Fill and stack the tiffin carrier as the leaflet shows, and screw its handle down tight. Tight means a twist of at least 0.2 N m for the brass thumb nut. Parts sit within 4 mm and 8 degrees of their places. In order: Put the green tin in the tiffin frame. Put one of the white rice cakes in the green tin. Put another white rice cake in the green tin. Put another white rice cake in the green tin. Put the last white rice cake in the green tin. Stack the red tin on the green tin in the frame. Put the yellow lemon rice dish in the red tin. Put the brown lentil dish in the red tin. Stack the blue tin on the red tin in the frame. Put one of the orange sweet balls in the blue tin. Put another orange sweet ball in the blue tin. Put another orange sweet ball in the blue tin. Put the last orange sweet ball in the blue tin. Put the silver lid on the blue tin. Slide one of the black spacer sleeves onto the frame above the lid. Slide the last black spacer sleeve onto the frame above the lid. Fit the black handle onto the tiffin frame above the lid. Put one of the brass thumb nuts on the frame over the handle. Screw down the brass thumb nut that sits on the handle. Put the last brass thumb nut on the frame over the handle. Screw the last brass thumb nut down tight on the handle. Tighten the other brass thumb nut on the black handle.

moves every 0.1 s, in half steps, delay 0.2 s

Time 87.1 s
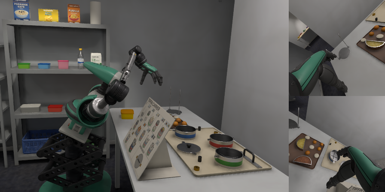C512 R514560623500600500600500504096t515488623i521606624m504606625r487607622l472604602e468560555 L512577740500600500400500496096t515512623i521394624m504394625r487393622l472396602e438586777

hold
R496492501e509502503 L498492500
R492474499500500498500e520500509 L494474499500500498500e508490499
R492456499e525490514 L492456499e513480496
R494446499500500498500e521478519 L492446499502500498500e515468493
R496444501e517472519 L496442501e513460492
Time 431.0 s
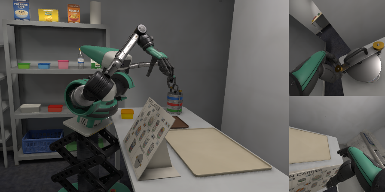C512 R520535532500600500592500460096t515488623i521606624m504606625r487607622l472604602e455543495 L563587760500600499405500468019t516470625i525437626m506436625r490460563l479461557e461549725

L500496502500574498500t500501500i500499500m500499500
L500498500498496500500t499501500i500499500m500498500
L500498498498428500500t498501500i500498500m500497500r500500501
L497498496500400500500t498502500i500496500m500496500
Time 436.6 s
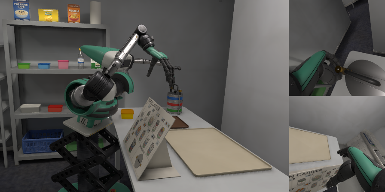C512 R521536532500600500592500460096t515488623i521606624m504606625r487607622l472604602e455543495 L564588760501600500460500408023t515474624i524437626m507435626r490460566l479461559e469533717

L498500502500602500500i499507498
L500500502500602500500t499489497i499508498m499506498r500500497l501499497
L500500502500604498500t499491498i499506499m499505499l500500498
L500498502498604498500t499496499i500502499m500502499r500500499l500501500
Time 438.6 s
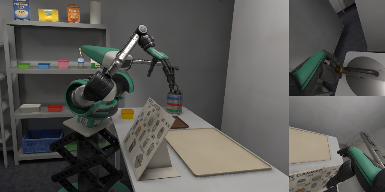C512 R521536532500600500592500460096t515488623i521606624m504606625r487607622l472604602e455543495 L564588760500600499429499429020t517471624i523436625m506435625r490460564l479461558e462540721

L500500502500604500500r500500497l500500498
L500498502500604498500t497489497r500500497l500500498
L501498504500604500500r500500497l500500498
L502498502498590500500
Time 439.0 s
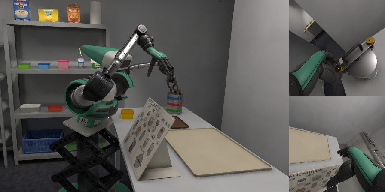C512 R521536532500600500592500460096t515488623i521606624m504606625r487607622l472604602e455543495 L564587760500600500401500487020t518470624i523436625m506436625r490460561l479460555e463552725

L502500500498552500500i500506498r500499498l500499498
L500500500498518500500
hold
Lt497488497r499499499l500499499
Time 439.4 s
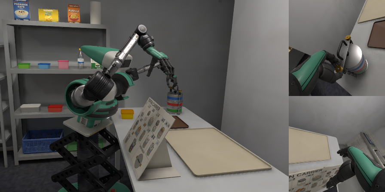C512 R521536533500600500592500460096t515488623i521606624m504606625r487607622l472604602e455543495 L564587760501600500411501545020t518471624i523436625m506436625r490460558l479460553e479560725

Lt498492498i499503499m500503499r500499499
L500498500500496500500t500498500i500501500m500501500r501500500l500501500
L500496502500480500500t500501500i500499500m500499500r500501501l500501501
L500496502500444500500t500501500i500498500m500499500
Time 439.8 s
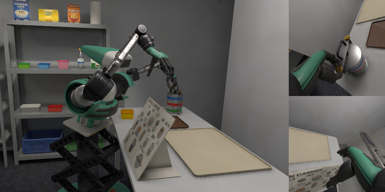C512 R521535532500600500592500460096t515488623i521606624m504606625r487607622l472604602e455543495 L564587760500600500411501546020t517471624i524436625m506436625r490459557l478458551e481560725

L500498500500414500500t500501500i500498500m500498500
L497500496500400500500m500498500e416444494
L499500496500398498500
L499498496500398498500
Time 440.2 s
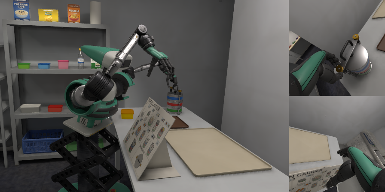C512 R521535533500600500592500460096t515488623i521606624m504606625r487607622l472604602e455543495 L564587761500600500400500502025t517473625i524434625m506434625r490460558l478459552e465553726

L502498498500400498500t500501500r500500501l501500501
L504500497500396500500t498495500i499504500m500504500r500500508l501502507
L504502497500390500500t498494500
L502502500502420500500t498499499i500505500m500505500
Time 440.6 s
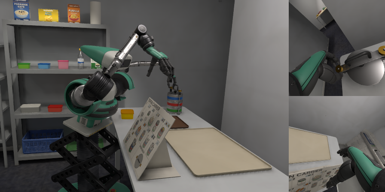C512 R521536532500600500592500460096t515488623i521606624m504606625r487607622l472604602e455543495 L564587760500600499419500441025t517473625i524433625m506433625r490460558l478459553e462540721

L500502500502504500500t501496499i500501500m500502499
L498500500498578500500t502490497i499502499m499504498r500500498l500499499
L496500503498602498500t502488497r500500497l501500497
L496500503500602498500i499504498m500505498r500500497l501500497
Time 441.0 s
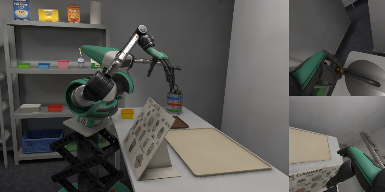C512 R521536532500600500592500460096t515488623i521606624m504606625r487607622l472604602e455543495 L564588760500600500453500412021t515472625i524437626m507435626r490460566l479461559e468533717

L498500502500602500500t500488497i499505498m500505498r500500497l501500497
L501500504500604500500t499488497i499506498m500506498r500500497
L501498504498602500500t499494499i500503500m500503499r500500499
L501496504500598500500t500499500i500499500m500499500r500500502l500500501
